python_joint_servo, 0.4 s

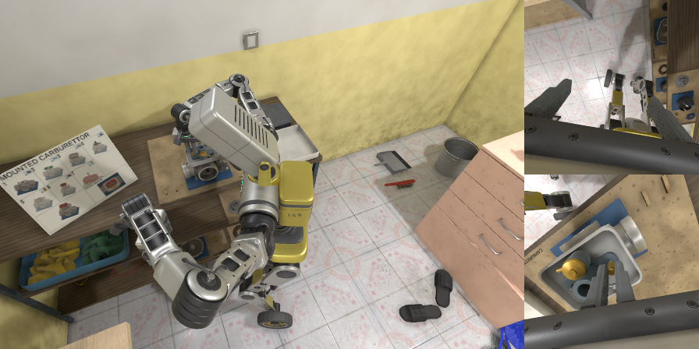R joints 121 65 -112 118 -75 91 -45, 374 -277 181, 0 0 -100, 100 8 0, 11. L joints -20 133 42 119 132 -83 49, 336 223 277, 0 0 -100, 0 -100 0, 110. Torso joints 421. Base. Camera 3 586 1057, 5 -64 -76, -100 -5 -1
right.servo_j([2.117, 1.142, -1.947, 2.053, -1.317, 1.581, -0.781])
right.gripper.move(0.011)
left.servo_j([-0.350, 2.322, 0.730, 2.070, 2.298, -1.441, 0.859])
left.gripper.move(0.110)
torso.move(0.421)
base.move(0.000, 0.000, 0.000)

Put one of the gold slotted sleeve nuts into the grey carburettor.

right.servo_j([2.108, 1.144, -1.952, 2.055, -1.326, 1.571, -0.682])
right.gripper.move(0.000)
left.servo_j([-0.351, 2.323, 0.730, 2.069, 2.298, -1.440, 0.859])
